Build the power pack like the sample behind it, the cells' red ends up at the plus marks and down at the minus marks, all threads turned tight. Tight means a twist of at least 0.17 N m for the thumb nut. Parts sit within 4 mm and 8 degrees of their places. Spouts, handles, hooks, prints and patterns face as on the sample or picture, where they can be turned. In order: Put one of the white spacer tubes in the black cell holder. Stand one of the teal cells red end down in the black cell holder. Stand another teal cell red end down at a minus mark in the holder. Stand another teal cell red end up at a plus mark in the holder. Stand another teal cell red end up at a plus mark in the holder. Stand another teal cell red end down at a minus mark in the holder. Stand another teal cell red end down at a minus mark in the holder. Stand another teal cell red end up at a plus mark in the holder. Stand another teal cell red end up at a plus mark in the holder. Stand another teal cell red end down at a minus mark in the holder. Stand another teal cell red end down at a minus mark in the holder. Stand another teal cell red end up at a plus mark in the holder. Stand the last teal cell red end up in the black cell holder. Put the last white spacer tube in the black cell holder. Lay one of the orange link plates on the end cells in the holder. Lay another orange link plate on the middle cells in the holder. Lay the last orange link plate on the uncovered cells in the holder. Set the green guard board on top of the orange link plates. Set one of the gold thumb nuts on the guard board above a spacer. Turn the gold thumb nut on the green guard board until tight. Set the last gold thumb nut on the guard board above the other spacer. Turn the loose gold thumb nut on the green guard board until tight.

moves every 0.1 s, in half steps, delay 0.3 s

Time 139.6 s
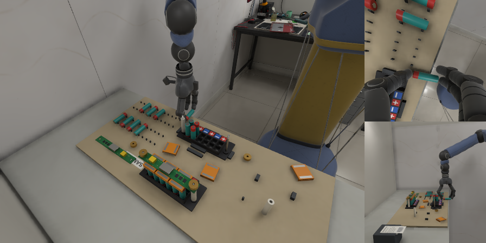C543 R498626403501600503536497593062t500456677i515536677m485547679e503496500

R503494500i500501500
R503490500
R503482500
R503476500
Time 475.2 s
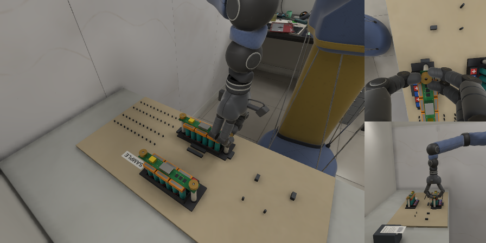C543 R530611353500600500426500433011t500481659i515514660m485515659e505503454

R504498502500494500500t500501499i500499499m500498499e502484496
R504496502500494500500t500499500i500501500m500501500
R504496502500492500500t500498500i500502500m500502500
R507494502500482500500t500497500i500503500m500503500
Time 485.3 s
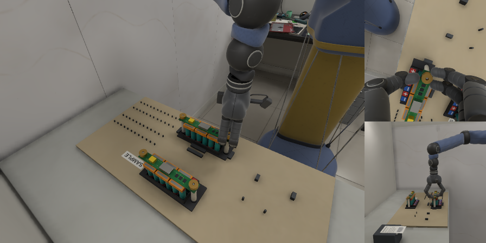C543 R531610353500600500474500403023t500477658i515522660m485522660e505498454

R500496500500402500500
R500496500497404500500e501488502
R500496500497404500500
R502496499500404500500
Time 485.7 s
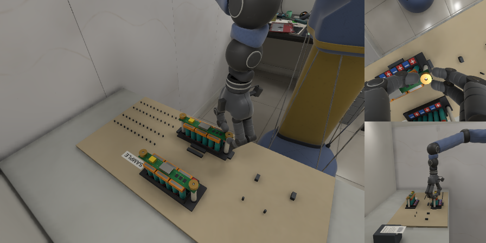C543 R530610353500600500546500411024t500476658i515523660m485523660e506496453

R502496499500404500500e502490493
R500496497500404500500
R502496499498404501500
R504498499498404501500e504486492
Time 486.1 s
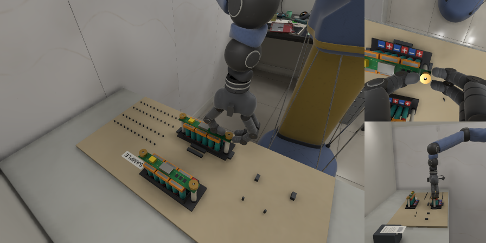C543 R530610353501600500594499465024t500476658i515523660m485523660e506493453

R504496499500402500500
R503494498500404500500
R504498499500404500500e502490493
R504498499498404501500
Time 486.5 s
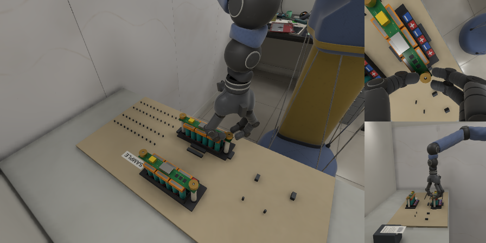C543 R530610352500600500593500537024t500476658i515523660m485523660e507489452

R504496499498404501500e504484495
R506496501500404500500
R504496499500402500500
R504496499500404500500e504486492
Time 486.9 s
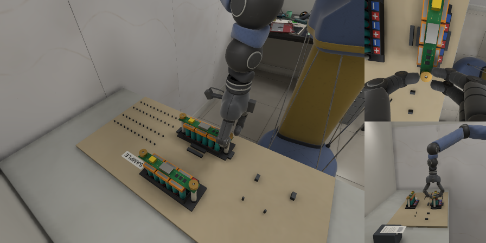C543 R530610352500600500537500593024t500476658i515523660m485523660e508485450

R506496501500404500500
R505496504500404500500e505482494
R505496504500404500500
R504496502499404498500
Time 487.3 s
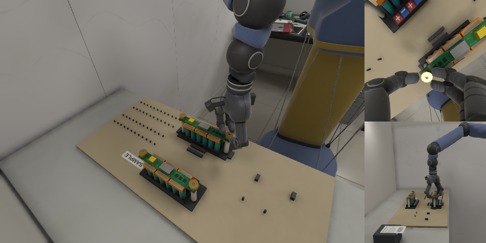C543 R531610352500600501473499596024t500476658i515523660m485523660e508482448

R504498502499402498500e505484494
R502496503498402501500
R504496505498404501500
R504496505500416500500e505486494
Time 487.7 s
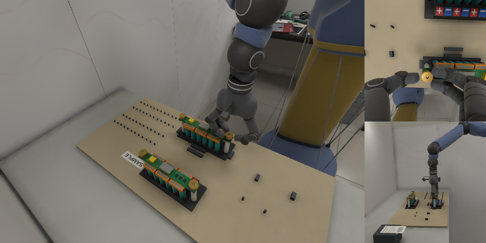C543 R531610352500600500416500554024t500476658i515523660m485523660e510478447

R501496502500452500500
R503496500500486500500
R503498500
R503496500500500500500
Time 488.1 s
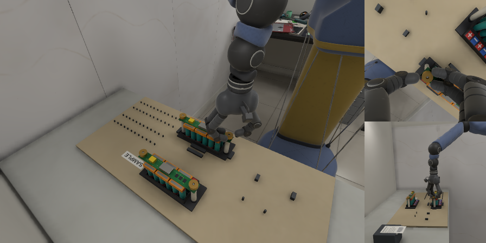C543 R532610353500600500400500492024t500476658i515523660m485523660e511473446

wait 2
R503498500500502500500t500504501i500495500m500495500
R500500500500504500500e494522502
Rt500504500i500495500m500495500e494522505
Rt500504500i500495500m500501500
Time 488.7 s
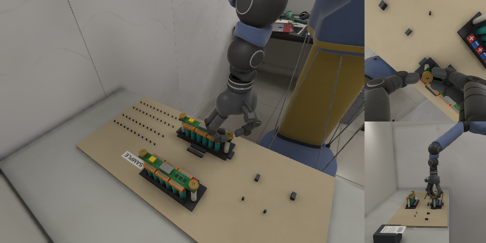C543 R532610353500600500401500489024t500476658i515523660m485523660e511473446

Rt500499500i500499500m500499500
R506496501500506500500t500501499i500499499m500498499
R504498499500538500500t500503497i500497497m500496498e492526506
R503498500500572500500t500502498i500497498m500497499
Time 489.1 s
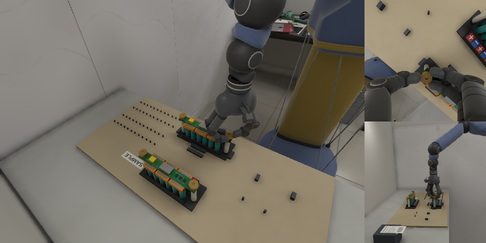C543 R531610353500600500400500491015t500480659i515518660m485518660e510475447

R503498500501590502500
R502496499501598502500t500502499m500496499
R503498498500600500500i500497498m500496498
R502498499500600500500t500503498i500496498m500496498e495520504
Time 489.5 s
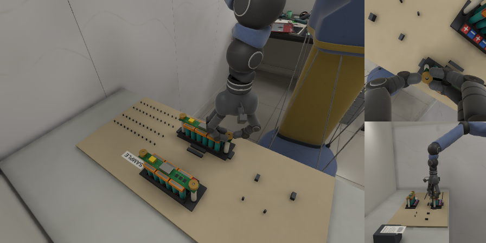C543 R531611352501600500402501518014t500481658i515517660m485518660e509479448

R503498500501598502500
R503496500501592502500t500504498i500495499m500495498e499508498
R502496499500590500500t500504499e500504497
R503496500500592500500i500496499
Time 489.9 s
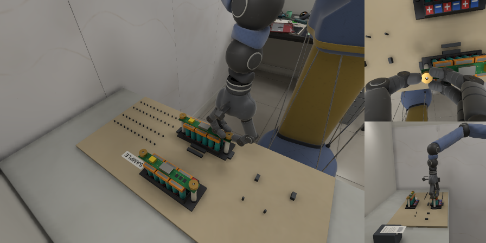C543 R531611352501600500447500585013t500481657i515517659m485517659e508484449

R501496502501594502500
R501498502501598502500e497520500
R501498502501598502500
R501498502500596500500
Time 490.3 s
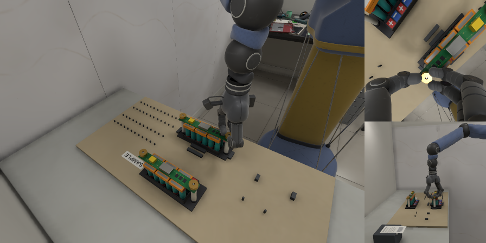C543 R530611352501600500505500600012t500481658i515516660m485516659e508485449

R501498502500594500500e496520505
R502498503501594502500
R504498502501594502500
R504498502500594500500e496516508
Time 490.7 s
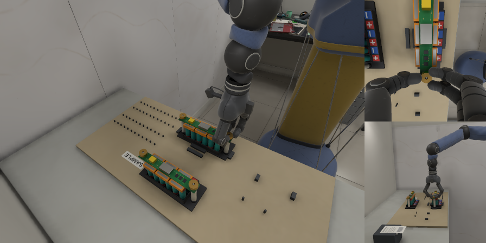C543 R530611352501600500571499571012t500481658i515516660m485516659e507489451

R504498502500596500500
R505498504501594502500
R505498504501594502500e496516505
R505498504500594500500
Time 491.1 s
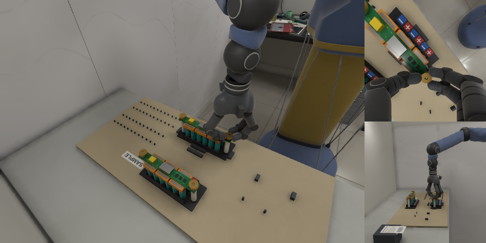C543 R530611352501600500600499507012t500481658i515516660m485516659e506492452

R505498504500594500500
R505498504500596500500e498516504
R507498502500596500500
R507498502500594500500
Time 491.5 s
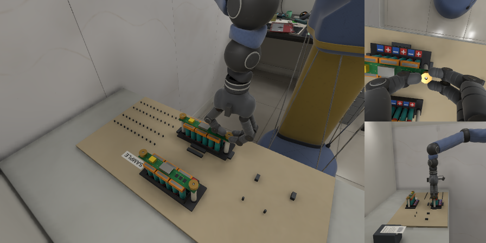C543 R530611353500600500580500440012t500481658i515516660m485516659e506495453

R507498502500594500500e500514497
R508498501500594500500
R508498501500596500500
R507498500500594500500e500512497
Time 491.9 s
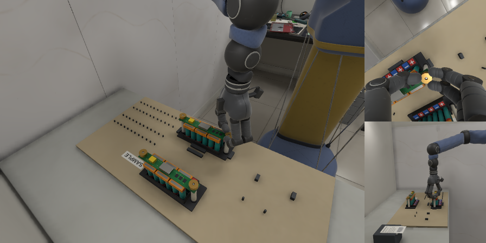C543 R530611353500600500521500402012t500481658i515516660m485516659e505498454

R507498500501594502500
R507498500501592502500
R507500500500564500500
hold
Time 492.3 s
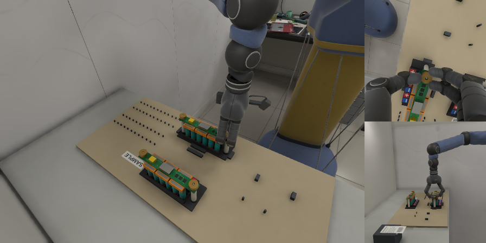C543 R531611353500600500452500412012t500482658i515516660m485517659e505500454

R506498501
hold
R503496500500500500500
hold
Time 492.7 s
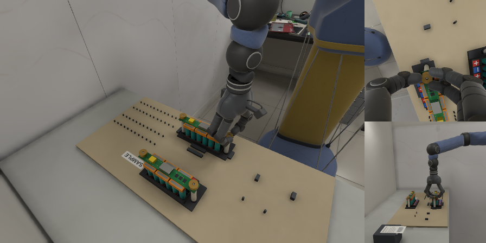C543 R531611353500600500418500443012t500482658i515516660m485517659e505502454

hold
hold
R503496500500500500500
hold
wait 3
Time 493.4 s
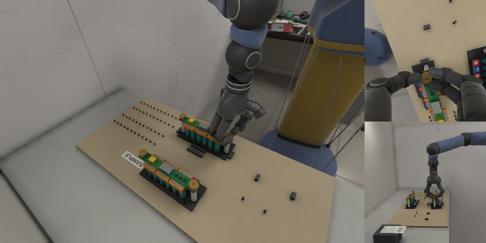C543 R531611353501600500417500444012t500482658i515516660m485517659e505502454

R506498501500498500500t500502499i500498499m500498499
R506498501501492502500t500501500i500499500m500499500e501490494
R506496501500482503500t500498500i500501500m500501500e502484493
R506496501498468501500t500497500i500503500m500503500
R504496502500442500500t500496500i500504500m500504500
R503496500500416500500
R503496500500404500500t500498500m500502500e500490500
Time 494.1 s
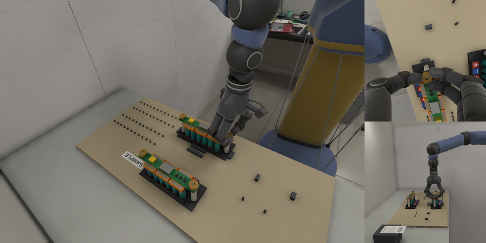C543 R531610353500600500421500438014t500481658i515517660m485518660e505500453

R501496502500402500500m500501499
R500496503500404500500t500499500i500501500e502488496
R498498501500404500500i500502500
R500496500498402501500m500500501
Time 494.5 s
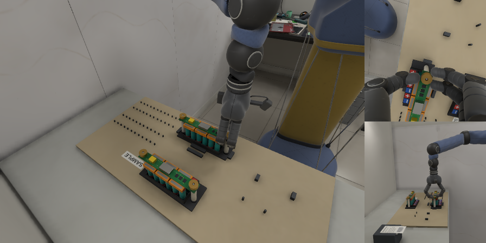C543 R531611353500600500466500406021t500477658i515521660m485522660e505499453

R500496500498402501500e502488499
R500496500500404500500t500499501
R500496500500404500500
R500496497500402500500e500492497
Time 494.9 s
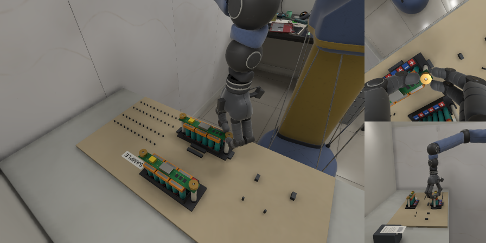C543 R531610353500600500538500408023t500477658i515522660m485522659e505496453

R502498499500402500500
R502496499500404500500e502488493
R502496499500404500500
R503496498500402500500e505484489
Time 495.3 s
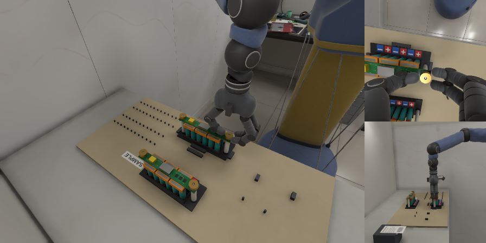C543 R530610353500600500590500457024t500476659i515523660m485522660e506493452

R504496499498404501500
R504496499498404501500
R504496499500404500500e504484492
R504498499500402500500
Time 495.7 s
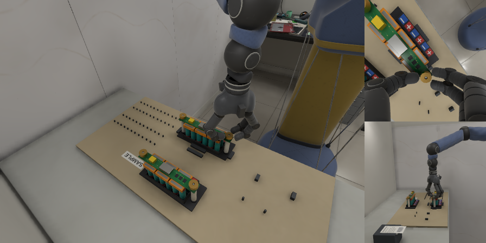C543 R530610352500600500593500537024t500476659i515523660m485522660e507489451

R504496499500402500500
R504496499500404500500e504484492
R504496499500404500500
R506496501500402500500
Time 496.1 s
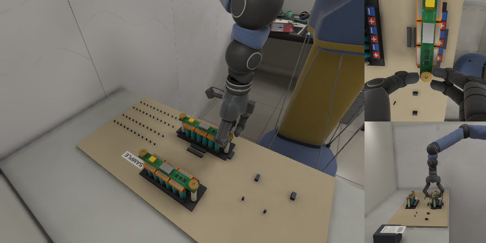C543 R530611352500600500544500590024t500476659i515523660m485522660e508485449

R505496504499404498500e503486498
R505496504499404498500
R504496502498404501500
R504496502498404501500e505484494
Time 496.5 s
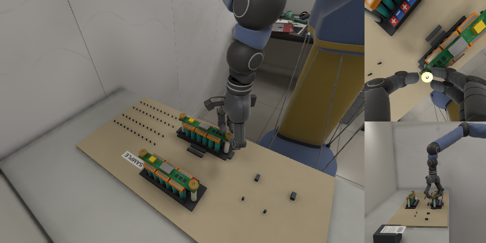C543 R531610352500600501482499598024t500476659i515523660m485522660e508482448

R504498502500402500500
R504498502500404500500
R502496503500404500500e507480492
R502496503500416500500
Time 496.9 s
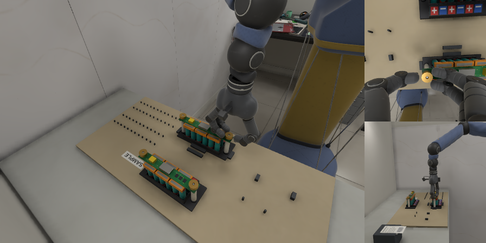C543 R531610352500600500421500561024t500476659i515523660m485522660e509478447

R502496503500452500500
hold
R503496500500498500500
hold
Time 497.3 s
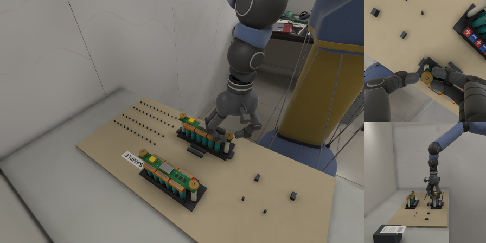C543 R531610352500600500400500496024t500476659i515523660m485522660e511473446

hold
R504498502500502500500t500505500i500495500m500495500e495516504
R502500503500504500500e491524509
Rt500505500i500495500m500495500
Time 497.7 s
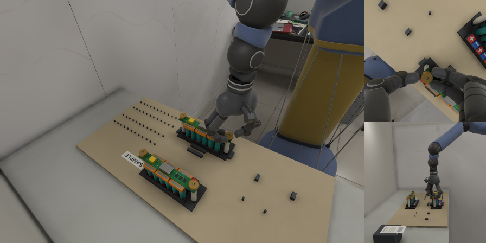C543 R531610352500600500401500489024t500476659i515523660m485522660e511473446

Rt500503500i500500499m500501500
Rt500498500i500499500m500499500
R503496500500506500500t500500499i500498499m500498499
R503496500500538500500t500502497i500495498m500495498e492528506
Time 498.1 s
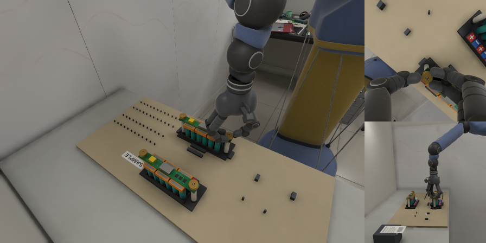C543 R531611353500600500400500491015t500480659i515519660m485518660e510475447

R503498500500572500500t500505497i500494497m500494497
R502498499500590500500t500503498i500496498m500496498
R503498498501598502500t500503499
R503496498501598502500i500497499m500497499e496522501
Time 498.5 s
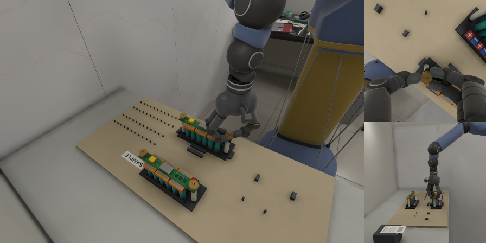C543 R531610353500600500400500503014t500481658i515518660m485518660e510477447

R502498499500598500500t500504499i500496499m500496499
R502498499500598500500e497516502
R501498502501594502500e500502497
R503498500501590502500
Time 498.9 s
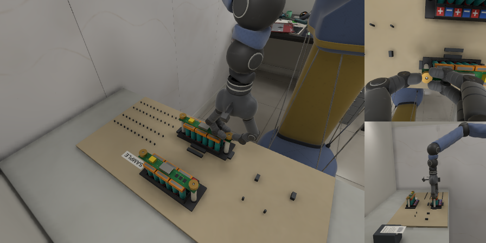C543 R531611352500600500426500567012t500482657i515517659m485516659e508483448

R503498500501590502500t500504498e497514502
R501498502500592500500
R501498502500594500500
R501498502501596502500e497516502
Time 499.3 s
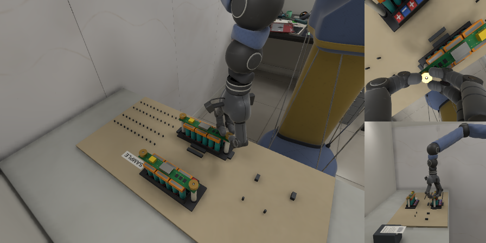C543 R531611352500600500488500599011t500482657i515516660m485516660e508484449

R502498503501594502500
R502498503501594502500
R502498503500596500500
R502498503500596500500e496520505
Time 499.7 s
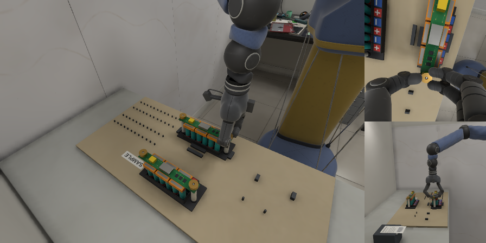C543 R530611352500600500562500578011t500482657i515516660m485516660e507488450

R502498503500594500500
R505498504501594502500e496516505
R505498504501594502500
R505498504500594500500e498514504
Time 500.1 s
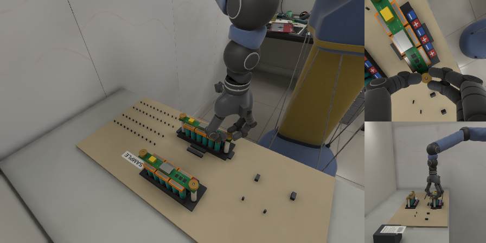C543 R530611352501600500596499527011t500482657i515516660m485516660e506491452

R505498504500596500500
R505498504500596500500
R505498504500594500500e498518504
R507498502500594500500
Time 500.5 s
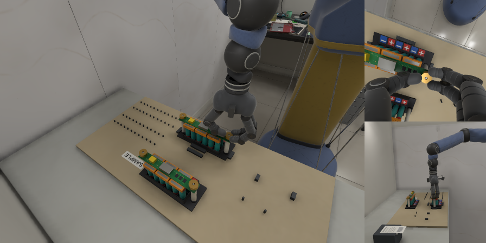C543 R530611353500600500590500457011t500481657i515516660m485515660e506494453

R507498502500596500500e500512500
R507498502500596500500
R508498501500594500500
R508498501500594500500e500514497
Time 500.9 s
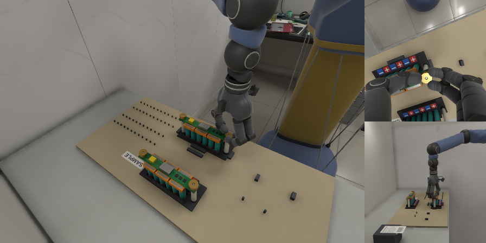C543 R530611353500600500532500405011t500482657i515516660m485516660e505497454

R507498500500594500500
R507498500500594500500
R507500500500592500500e500514500
R507498500501566502500
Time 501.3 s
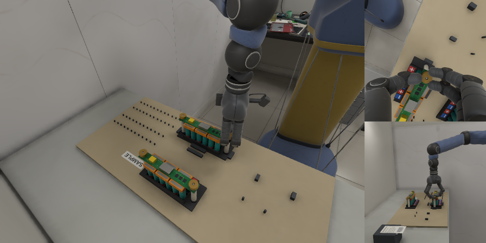C543 R530611353500600500469500405011t500482657i515516660m485516660e505499454

R506498501501528502500
hold
Rm500495498
R503496500500500500500
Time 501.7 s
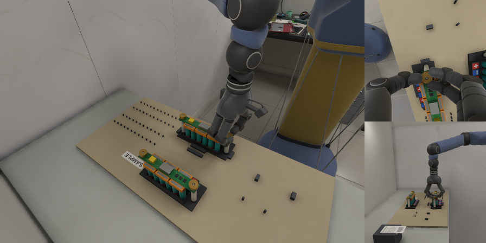C543 R531611353500600500419500441011t500483657i515516660m485517660e505501454

Rt500503499
hold
hold
hold
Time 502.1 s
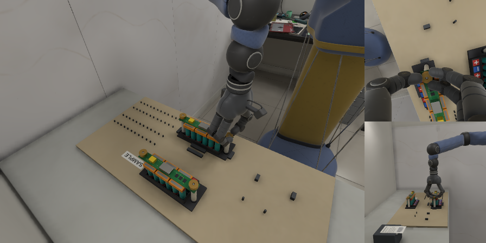C543 R531611353500600500417500444011t500482657i515516660m485516660e505501454

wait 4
R504498502500498500500t500502499i500497499m500497499
R506498501500494500500t500501500i500499500m500499500e500490500
R506498501500482500500t500499500i500501500m500501500e502486496
R504496499500468500500t500497500i500503500m500503500
R504496499500442500500t500496500i500504500m500504500
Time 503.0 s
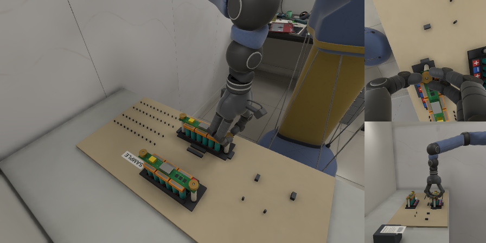C543 R531611353500600500418500443012t500482657i515517660m485516660e505501454

R503498500500416500500t500496500m500504500
R501498502498404501500e500490503
R501496502498402501500
R498494501500402500500i500501500
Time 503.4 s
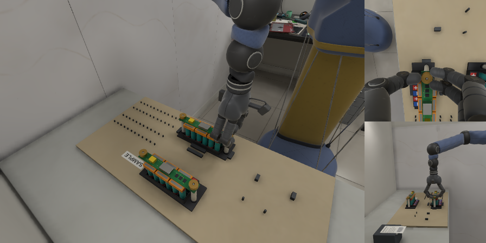C543 R531611353500600500442500419019t500479657i515520660m485521660e505499453

R498496501500402500500t500499501e502488496
R500496500500404500500
R500496500500404500500i500501500
R500498500500404500500e502488496
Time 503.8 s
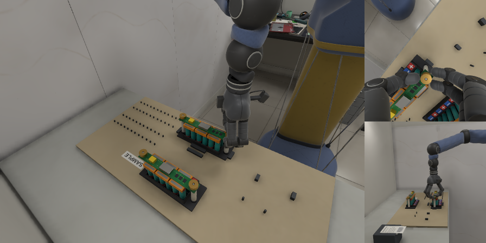C543 R530611353500600500521500402022t500477658i515522660m485522660e506496453

R500498500500402500500
R502496499500402500500
R502496499498402501500e502488496
R502496499498404501500
